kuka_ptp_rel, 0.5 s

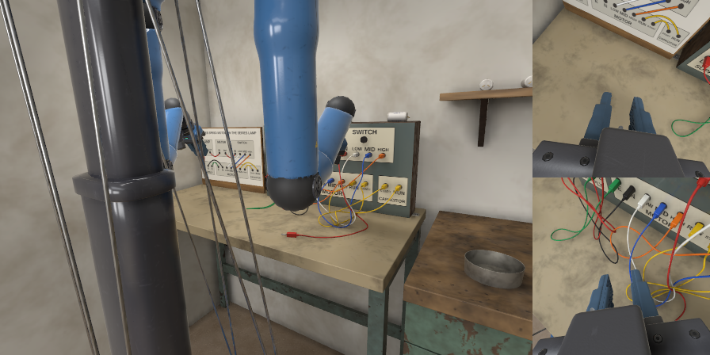R joints -7 -6 126 25 -87 -34, 470 -77 197, 44 47 -76, 73 -69 0, 27. L joints 39 -11 137 14 -86 -18, 413 419 232, 64 20 -75, 30 -95 0, 27. Torso joints 742. Base. Camera -368 -492 373, 78 59 -22, 59 -80 -5

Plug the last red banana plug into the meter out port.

R: PTP_REL {A1 6.12, A2 -1.79, A3 -6.97, A4 14.07, A5 -8.93, A6 -30.09}
R: GRIP(23.7)
L: PTP_REL {A1 0.05, A2 0.00, A3 0.00, A4 0.04, A5 -0.01, A6 -0.04}
